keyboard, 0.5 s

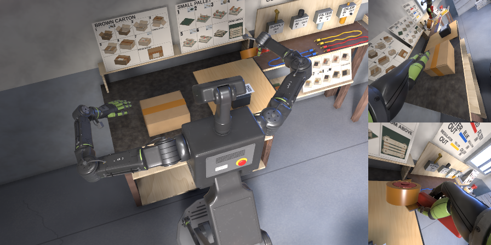R 378 1230 1512, 3 99 12, 41 -12 90, 10, tips 30 26 126, 21 58 125, 5 43 112, -12 28 84, -18 22 76. L -413 1264 1070, 16 97 17, -69 23 -68, 29, tips 56 -104 74, 27 -143 97, 4 -153 102, -18 -145 97, -40 -124 85. Base. Camera 1481, -4 77 63, 100 6 0

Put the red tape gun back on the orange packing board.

R> f47 w1 x10 L> d1 f46 x1
